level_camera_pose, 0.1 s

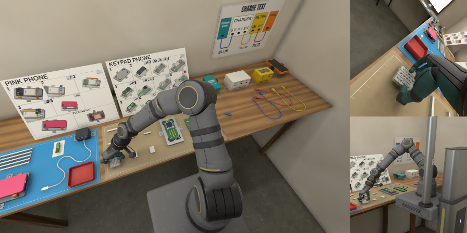R -274 681 282, 0 100 0, -95 0 -32, 21, tips 13 16 91, 14 62 92, 6 37 55. Base. Camera 692, 0 78 62, 100 0 0
R431670321500600500405500468021t500500500i500500500m500500500 B500500500

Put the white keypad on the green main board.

R433665322500600500405500468006t501507498i501493498m500500498
